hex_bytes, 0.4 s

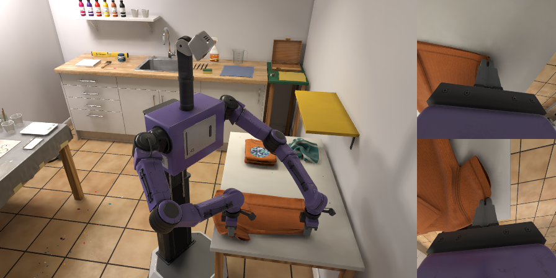R 105 1048 878, 0 100 0, -15 0 -99, 3. L 458 1069 898, 1 100 5, -15 5 -99, 3. Base. Camera 1094, 0 53 85, 100 0 0

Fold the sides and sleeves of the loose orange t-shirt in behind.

8006BE689800800800F0B8047787597E37FE7E4F05800800800
